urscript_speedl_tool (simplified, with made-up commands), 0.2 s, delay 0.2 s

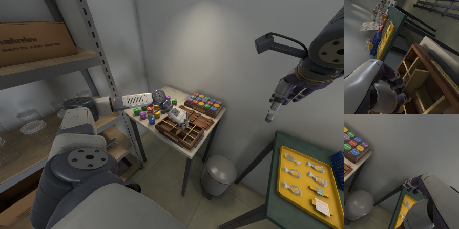R 301 208 275, 0 100 0, 64 0 77, 96, tips 15 -12 123, 21 106 124, 4 106 125, -13 107 122, -28 104 102. L 61 489 467, 35 92 20, -73 13 67, 0, tips 15 -41 123, 23 -53 125, 6 -53 126, -10 -40 62, -18 -34 62. Base. Camera 544, 0 65 76, 100 0 0

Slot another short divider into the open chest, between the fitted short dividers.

right: speedl(in_tool([0.000, 0.000, 0.000, 0.00, 0.00, 0.00]), a=5)
right: rq_move(0)
right: set_thumb([0.000, 0.000, 0.000])
right: set_index([0.000, 0.000, 0.000])
right: set_middle([0.000, 0.000, 0.000])
right: set_ring([0.000, 0.000, 0.000])
right: set_little([0.000, 0.000, 0.000])
left: speedl(in_tool([0.001, 0.003, 0.008, 0.00, -0.28, 0.06]), a=5)
left: rq_move(255)
left: set_thumb([0.000, 0.000, 0.000])
left: set_index([0.000, 0.000, 0.000])
left: set_middle([0.000, 0.000, 0.000])
left: set_ring([0.000, 0.000, 0.000])
left: set_little([0.000, 0.000, 0.000])
set_base([0.000, 0.000, 0.00])
